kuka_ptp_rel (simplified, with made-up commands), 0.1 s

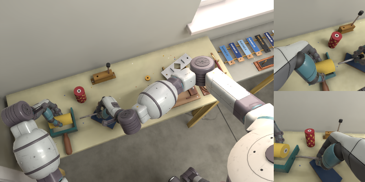R joints 83 21 -85 113 16 -94 129, 660 136 62, 28 41 -87, 83 -55 0, 0, tips 22 47 152, 25 69 154, 9 56 78. L joints 67 35 -22 79 66 -102 8, 749 305 94, -54 -22 -81, -82 36 44, 44, tips 22 -25 153, 29 -89 154, 6 -91 154. Torso joints 485. Base. Camera 312 326 1237, 24 -32 -91, -66 -74 8

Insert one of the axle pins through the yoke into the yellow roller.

R: PTP_REL {A1 -0.23, A2 0.05, A3 0.10, A4 -0.02, A5 -0.06, A6 0.14, A7 0.24}
R: GRIP(0.1)
L: GRIP(29.5)
